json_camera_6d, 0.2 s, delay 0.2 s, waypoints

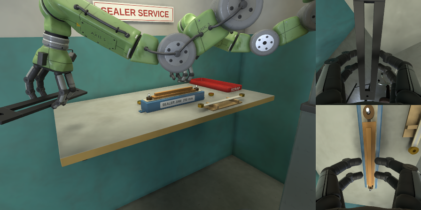R 104 -115 887, -11 92 37, 50 38 -78, 26, tips 18 -21 131, 18 21 131, -18 21 131, -18 -21 131. L -311 -17 525, -28 91 30, 94 32 -9, 46, tips 19 30 146, 18 -32 146, -18 -31 146, -18 30 146. Base. Camera 288, -4 -95 -32
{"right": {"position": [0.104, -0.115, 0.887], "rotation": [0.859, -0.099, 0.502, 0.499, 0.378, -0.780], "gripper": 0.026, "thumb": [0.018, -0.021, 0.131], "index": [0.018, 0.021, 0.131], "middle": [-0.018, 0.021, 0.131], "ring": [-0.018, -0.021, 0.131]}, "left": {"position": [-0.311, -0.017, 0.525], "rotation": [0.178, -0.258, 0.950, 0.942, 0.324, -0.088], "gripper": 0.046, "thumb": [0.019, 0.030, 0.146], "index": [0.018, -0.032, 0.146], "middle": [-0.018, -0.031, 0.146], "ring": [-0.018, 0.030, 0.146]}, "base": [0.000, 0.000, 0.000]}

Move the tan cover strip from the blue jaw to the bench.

{"right": {"position": [0.097, -0.112, 0.879], "rotation": [0.860, -0.094, 0.502, 0.498, 0.374, -0.783], "gripper": 0.026, "thumb": [0.018, -0.021, 0.131], "index": [0.018, 0.021, 0.131], "middle": [-0.018, 0.021, 0.131], "ring": [-0.018, -0.021, 0.131]}, "left": {"position": [-0.327, -0.012, 0.511], "rotation": [0.140, -0.260, 0.955, 0.940, 0.338, -0.046], "gripper": 0.031, "thumb": [0.019, 0.007, 0.139], "index": [0.018, 0.002, 0.135], "middle": [-0.018, 0.002, 0.134], "ring": [-0.018, -0.002, 0.135]}, "base": [0.000, 0.000, 0.000]}
